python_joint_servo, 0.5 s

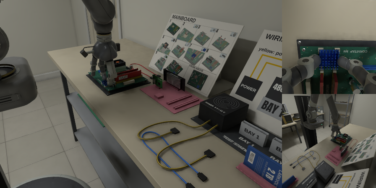R joints -13 19 -7 131 3 35 -103, 449 68 44, -1 7 -100, -1 100 7, 31, tips 0 -28 175, 30 95 176, 0 27 177, -30 104 173. Torso joints 700. Camera 143 -760 434, 44 76 -47, 86 -51 -2
arm.servo_j([-0.233, 0.331, -0.114, 2.287, 0.044, 0.618, -1.792])
arm.gripper.move(0.031)
arm.move_thumb(0.000, -0.028, 0.175)
arm.move_index(0.030, 0.095, 0.176)
arm.move_middle(0.000, 0.027, 0.177)
arm.move_ring(-0.030, 0.104, 0.173)
torso.move(0.700)

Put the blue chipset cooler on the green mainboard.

arm.servo_j([-0.229, 0.332, -0.110, 2.285, 0.046, 0.618, -1.799])
arm.gripper.move(0.039)
arm.move_thumb(0.000, -0.033, 0.176)
arm.move_index(0.030, 0.094, 0.176)
arm.move_middle(0.000, 0.031, 0.178)
arm.move_ring(-0.030, 0.105, 0.172)
